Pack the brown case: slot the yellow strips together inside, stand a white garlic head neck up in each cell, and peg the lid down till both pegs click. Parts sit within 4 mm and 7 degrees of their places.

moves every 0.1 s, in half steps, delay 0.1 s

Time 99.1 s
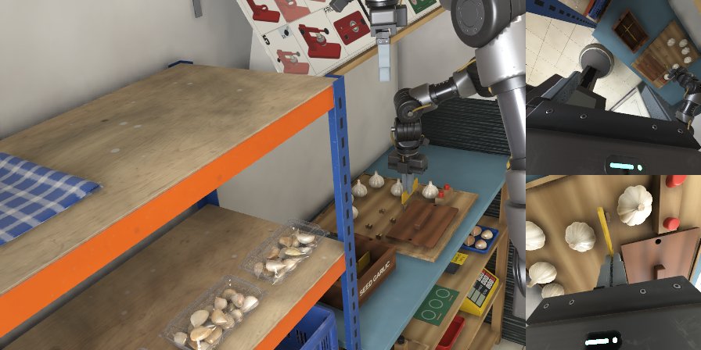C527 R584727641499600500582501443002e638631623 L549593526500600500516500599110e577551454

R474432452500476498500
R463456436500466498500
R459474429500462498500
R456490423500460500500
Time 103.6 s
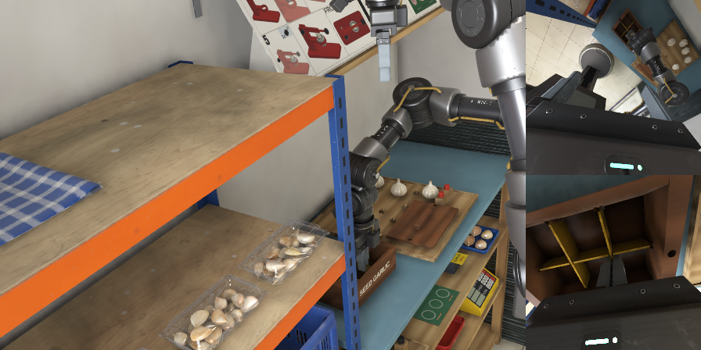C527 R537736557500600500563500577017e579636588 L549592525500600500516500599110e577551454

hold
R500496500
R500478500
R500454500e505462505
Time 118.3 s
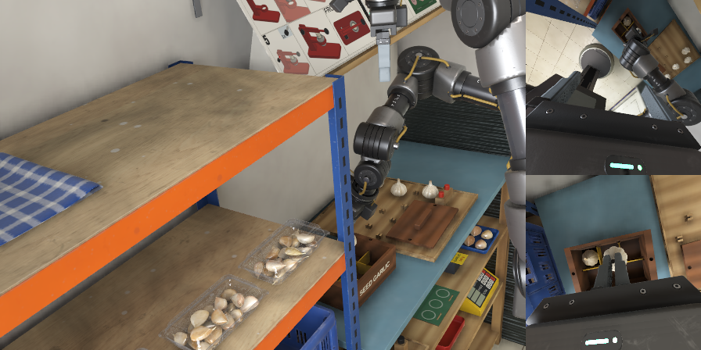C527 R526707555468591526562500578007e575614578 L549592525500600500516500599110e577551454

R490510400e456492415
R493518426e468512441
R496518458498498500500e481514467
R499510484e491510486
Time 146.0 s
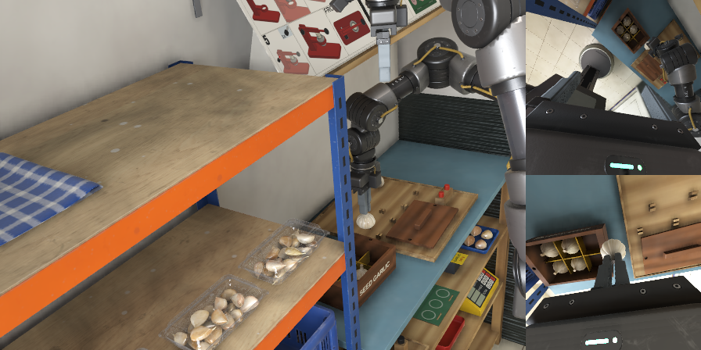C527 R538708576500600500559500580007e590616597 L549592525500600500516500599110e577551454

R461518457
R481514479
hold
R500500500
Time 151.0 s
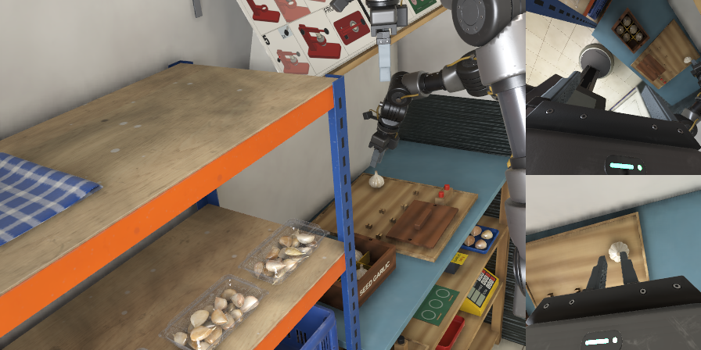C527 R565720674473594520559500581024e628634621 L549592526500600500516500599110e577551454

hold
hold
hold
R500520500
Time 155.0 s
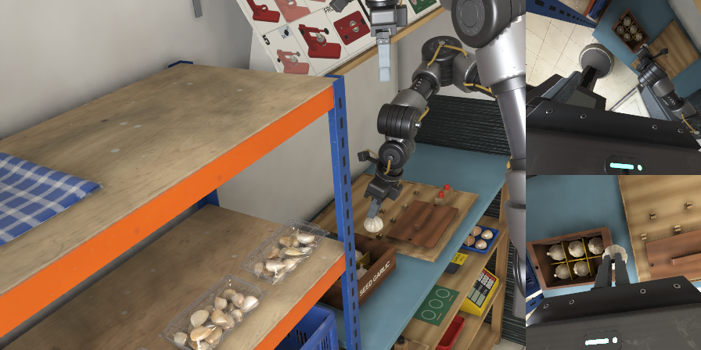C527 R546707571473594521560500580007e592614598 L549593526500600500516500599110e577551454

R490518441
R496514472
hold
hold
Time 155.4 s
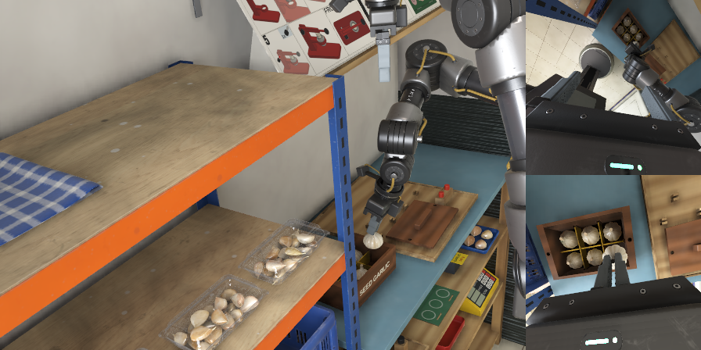C527 R544710560473594521560500580007e586614592 L549593525500600500516500599110e577551454

R500500500
hold
hold
R500516500
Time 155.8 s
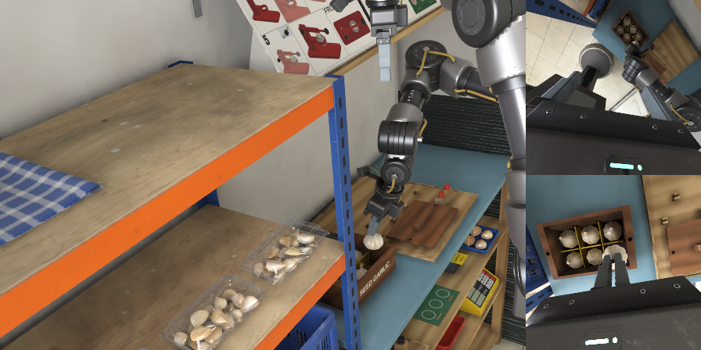C527 R544710560473594521560500580007e586615593 L549592525500600500516500599110e577551454

R502534500
R502556500
R500566500
R500566500
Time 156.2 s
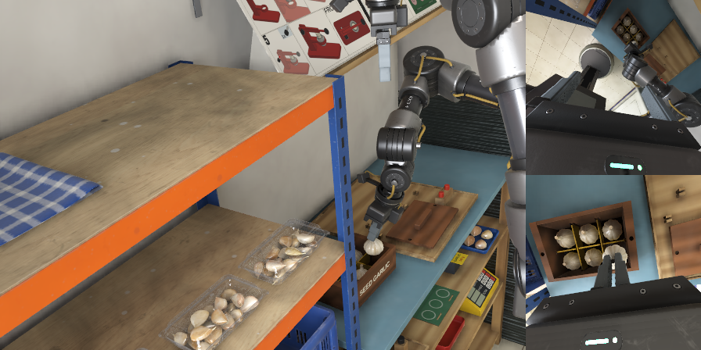C527 R544718560473594520560500580007e584622593 L549592526500600500516500599110e577551454

R500556500
R502540500
R502528500
R502514500
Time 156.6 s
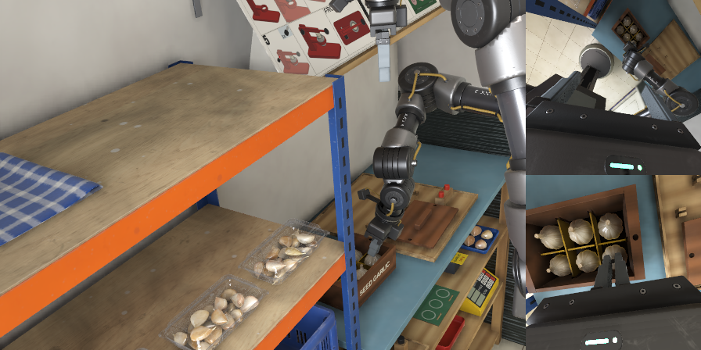C527 R544728560473594521560500580007e583630593 L549592526500600500516500599110e577551454

R500506500
hold
hold
R500500500500500500517
hold
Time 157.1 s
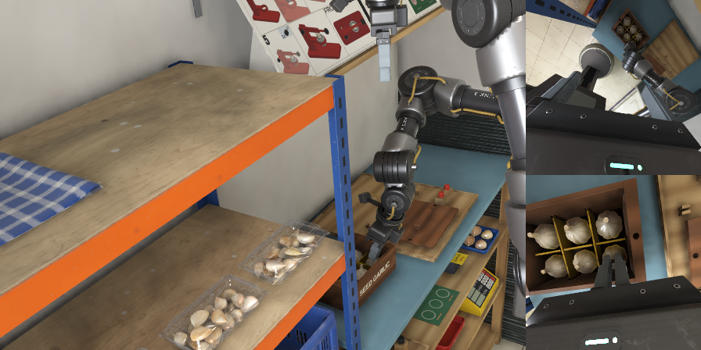C527 R544729560473594521560500580007e583630593 L549592525500600500516500599110e577551454

hold
hold
hold
hold
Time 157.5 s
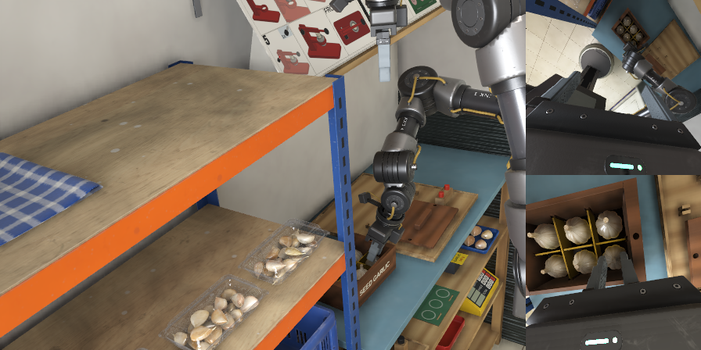C527 R544729560473594521560500580024e583630593 L549592525500600500516500599110e577551454

R500488500
R500470500e504470501
R506452507500502500500e511454506
R518444519498510498500
R529450533497520496500
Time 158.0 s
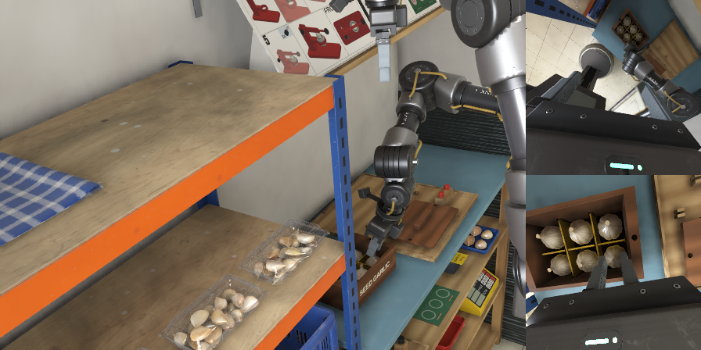C527 R545723561473594521560500580024e585624594 L549593525500600500516500599110e577551454

R537466539495530495500
R539482543494536493500
R539490543493540493500
R539492543493540493510
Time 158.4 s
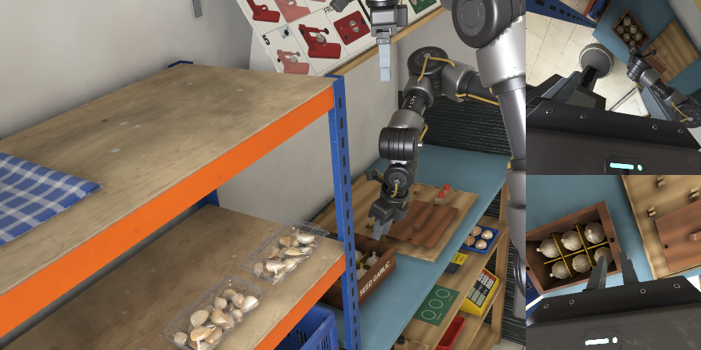C527 R552717569480596522575500566024e591619599 L549592526500600500516500599110e577551454

R539496543493540493500
R539498543493540495500
R539500543493540495500e536496525
R540500545493540495500
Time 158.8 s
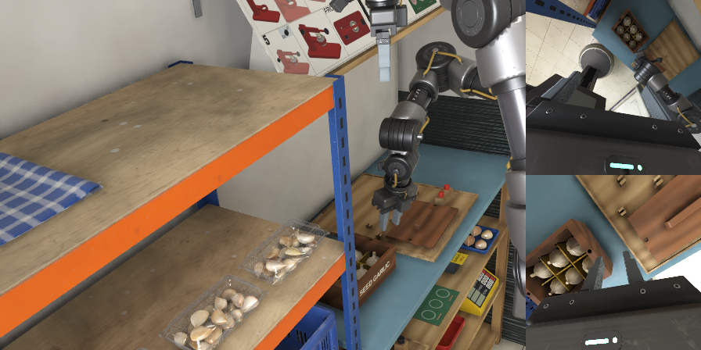C527 R559716577489597521590500544034e599619605 L549592525500600500516500599110e577551454

R539500543491540496500
R539500543491540498500
R539500543491540498500
R539500543492538500500
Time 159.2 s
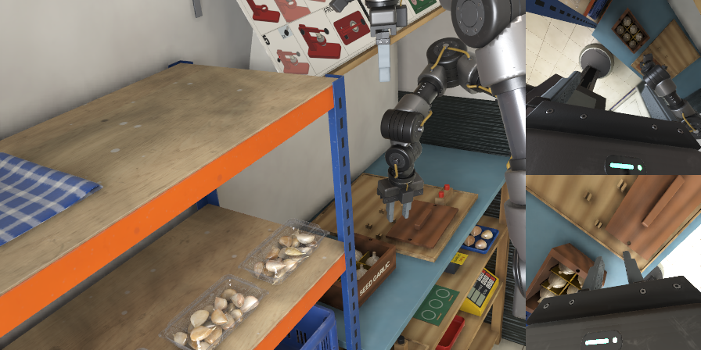C527 R567716585497598517598500518034e608619611 L549593525500600500516500599110e577551454

R539500543492538500500
R539498543492540500500
R539500543492540500500
R539502543492540500500e562502524
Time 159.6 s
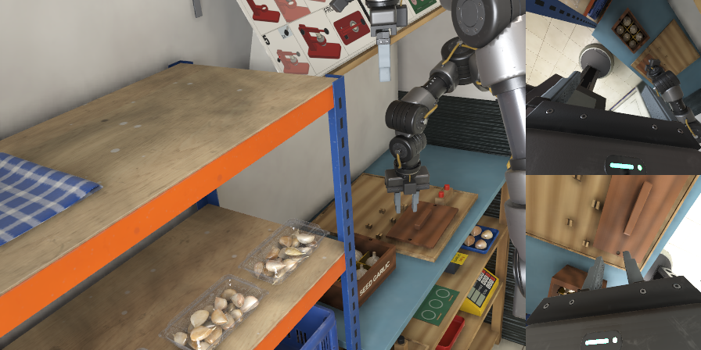C527 R575716594501599512600500492034e620621617 L549592526500600500516500599110e577551454

R539504543492538502500
R539504543490538502500
R539508543491540504500
R539516541493540504500
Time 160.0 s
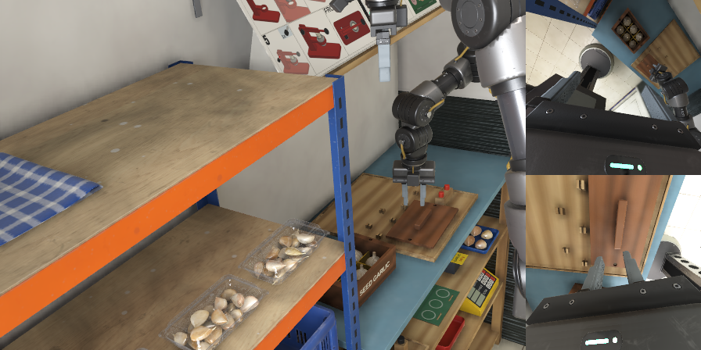C527 R582717602502600505594500466034e633623621 L549592525500600500516500599110e577551454

R537526541493538504500
R532534536495530503500
R522540526496520503500
R513534514
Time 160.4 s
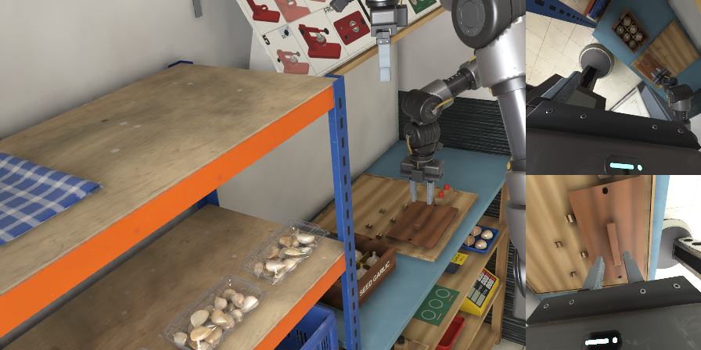C527 R589722610500600500584500446034e642628623 L549592526500600500516500599110e577551454

R505518505
hold
hold
hold
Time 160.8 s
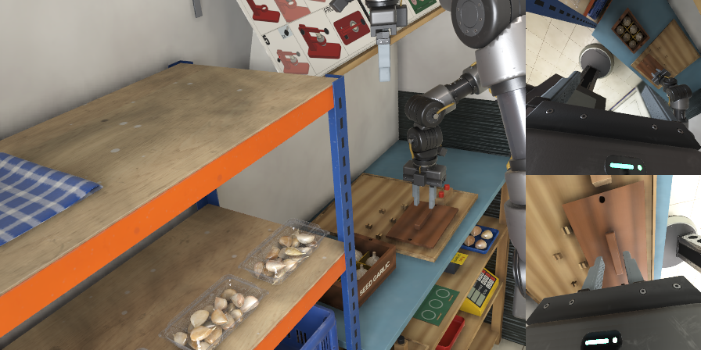C527 R590726611500600500583500444034e643629623 L549592525500600500516500599110e577551454

R502514498
R502528498
R502542498e485514499
R500546500e485518499
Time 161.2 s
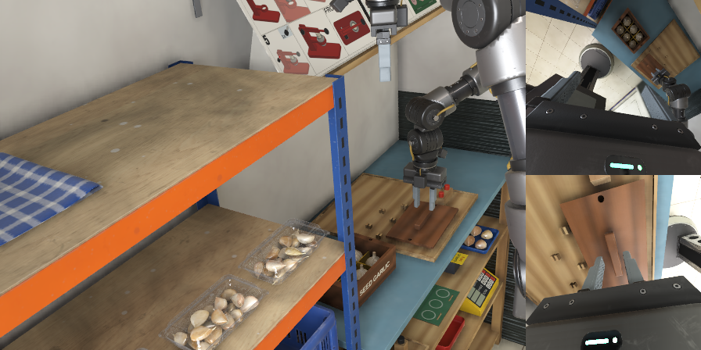C527 R590730611500600500583500444034e642632623 L549592526500600500516500599110e577551454

R500540500
R500530500
R500514498
hold
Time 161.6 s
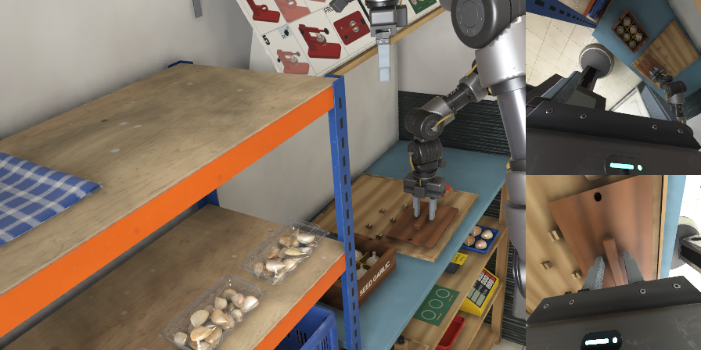C527 R590737611500600500583500444034e640634623 L549592526500600500516500599110e577551454

hold
R500498500500500500466
hold
hold
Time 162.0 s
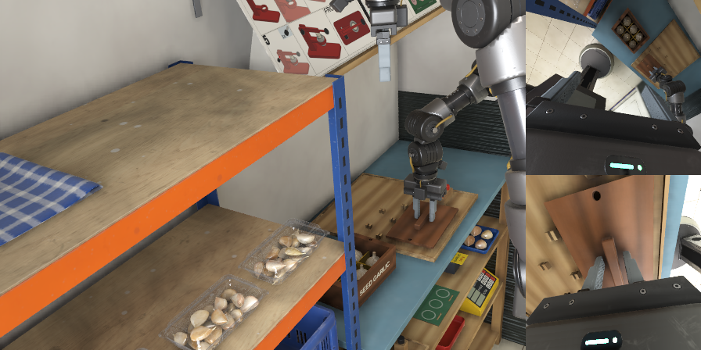C527 R590736611500600500583500444027e640634623 L549592525500600500516500599110e577551454

hold
R500498500
R500482500
R500458500
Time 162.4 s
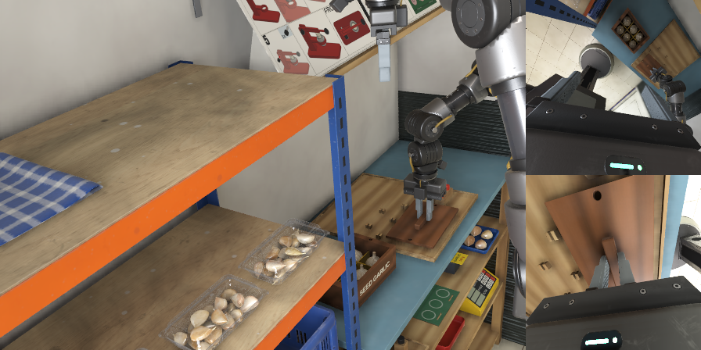C527 R590736611500600500583500444017e640634623 L549593526500600500516500599110e577551454

R495428495
R487408486
R467410468
R447424450500502498500e446452486
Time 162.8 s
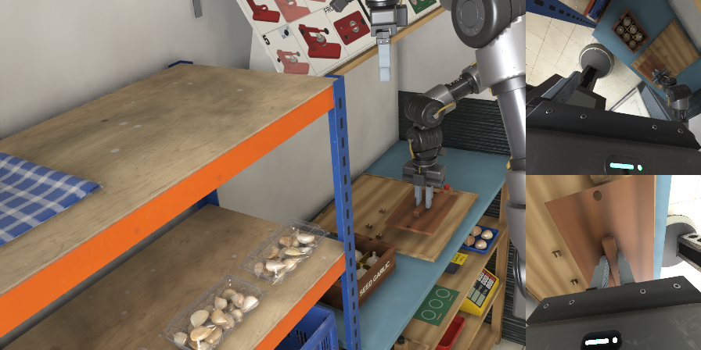C527 R586719607499600500583500444017e641627623 L549592526500600500516500599110e577551454

R429450433500504498500e418460480
R417470425e403470473
R412488418500504500500
R412496418
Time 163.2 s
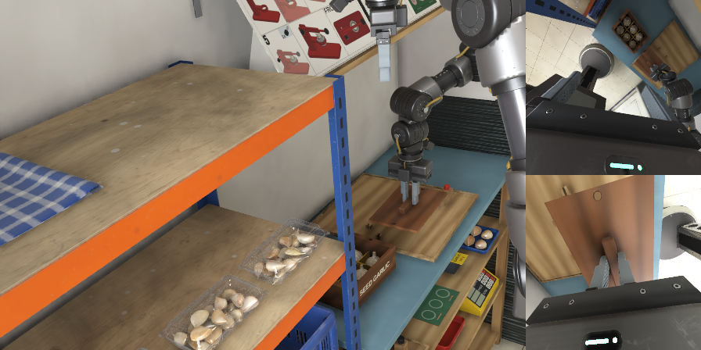C527 R573714595500600500581500442017e623621618 L549593526500600500516500599110e577551454

R414498418500504500500
R414498419500504500500
R414498418e403498444
R412498418498504502500e408498439
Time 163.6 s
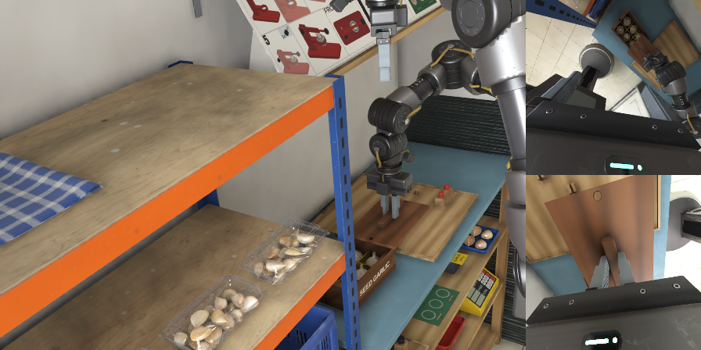C527 R556714579501600500580500440017e603621608 L549592526500600500516500599110e577551454

R414498418e411498432
R414500418500504500500
R416504419500504500500
R419508425500504502500
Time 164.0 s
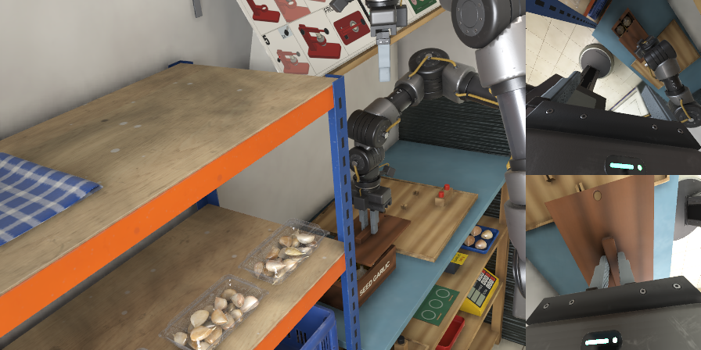C527 R539714564501600500578499438017e586622594 L549592526500600500516500599110e577551454

R439516443
R462522463
R482516483
hold
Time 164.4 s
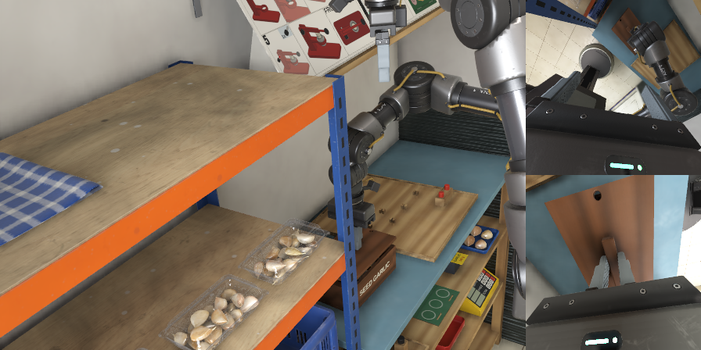C527 R530718555500600500578500437017e578626585 L549593525500600500516500599110e577551454

hold
hold
R500498500
R500502500
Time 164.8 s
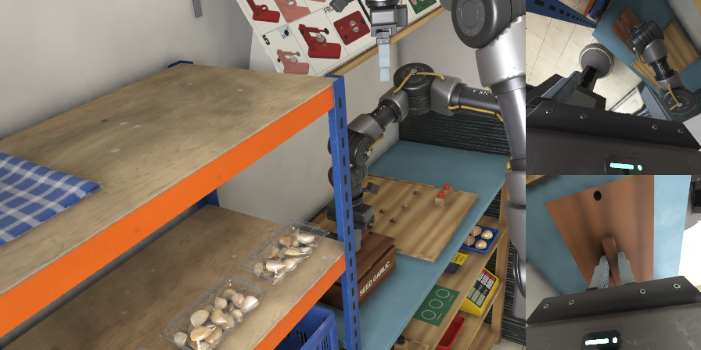C527 R530718555500600500578500437017e578626586 L549592525500600500516500599110e577551454

R500508500
R500514500
R500516500
R500514500
